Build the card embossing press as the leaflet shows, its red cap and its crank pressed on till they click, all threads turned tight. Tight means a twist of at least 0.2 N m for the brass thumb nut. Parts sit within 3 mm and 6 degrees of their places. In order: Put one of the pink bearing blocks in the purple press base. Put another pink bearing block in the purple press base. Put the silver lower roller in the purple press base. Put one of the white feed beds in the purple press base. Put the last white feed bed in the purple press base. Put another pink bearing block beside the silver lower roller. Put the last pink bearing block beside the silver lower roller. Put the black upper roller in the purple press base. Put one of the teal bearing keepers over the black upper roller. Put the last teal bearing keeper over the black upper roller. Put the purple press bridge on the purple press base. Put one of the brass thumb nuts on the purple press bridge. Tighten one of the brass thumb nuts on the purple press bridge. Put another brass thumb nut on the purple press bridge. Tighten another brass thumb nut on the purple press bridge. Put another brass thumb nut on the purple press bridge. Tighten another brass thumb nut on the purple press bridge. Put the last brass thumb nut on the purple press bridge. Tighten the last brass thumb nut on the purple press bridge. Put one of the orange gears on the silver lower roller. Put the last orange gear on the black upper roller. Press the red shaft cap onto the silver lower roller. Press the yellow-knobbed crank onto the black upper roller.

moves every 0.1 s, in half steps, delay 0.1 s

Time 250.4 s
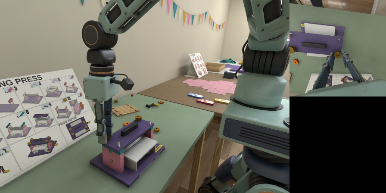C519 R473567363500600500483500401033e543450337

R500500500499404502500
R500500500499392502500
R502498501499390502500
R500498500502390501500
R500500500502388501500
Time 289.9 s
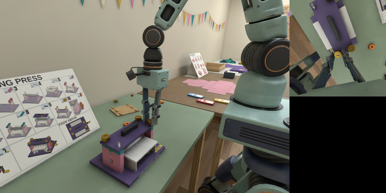C519 R508567391500600500434500575026e559425384

R501500498498604499500
R501500498498604499500
R501500498498604499500e496502474
R501500498498604499500
R501502498499604498500
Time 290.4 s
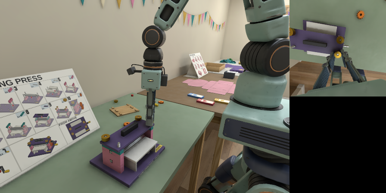C519 R508567391500600500524500597025e558425379

R501502498499604498500
R501502498498604499500
R501502498498604499500
R501502498498602499500
R501502498498604499500
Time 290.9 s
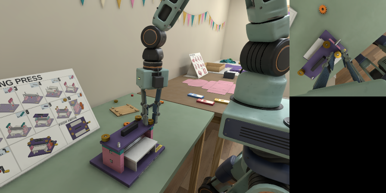C519 R508567391500600500593500536025e557426373

R501502498498604499500
R501502498499606498500e496510465
R501502498499604498500
R501502498499604498500
R501502498499604498500
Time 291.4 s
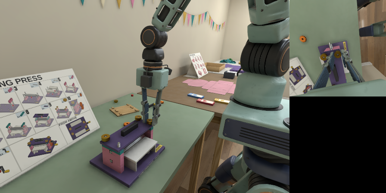C519 R508567392500600500576500435025e556429364

R501502498499606498500
R501502498499606498500e489518455
R501502498499604498500
R501502498499604498500
R500502500499596498500
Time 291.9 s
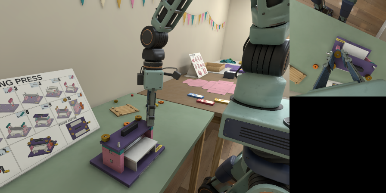C519 R508567392500600500489500401025e554433352

R500502500499560498500
R500502500500522500500
hold
hold
R500502500500484500511
